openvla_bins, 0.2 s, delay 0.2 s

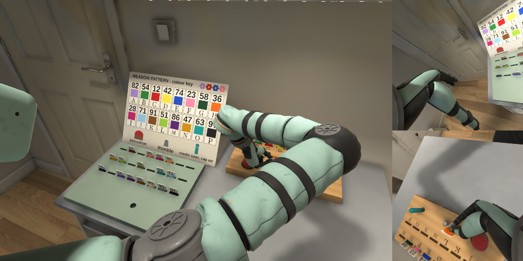R 230 88 756, 82 10 56, -13 99 2, 0, tips 12 35 103, 14 43 105, 5 38 53. L -437 -5 545, 5 81 59, 36 54 -76, 81, tips 13 10 103, 18 -89 104, 3 -90 105. Base. Camera 639, -5 -80 -59

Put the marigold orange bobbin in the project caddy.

135 125 128 118 114 114 0 128 128 128 128 128 128 128 128 128 128 128 128 128 128 128 255 128 128 128 128 128 128 128 128 128 128 128 128
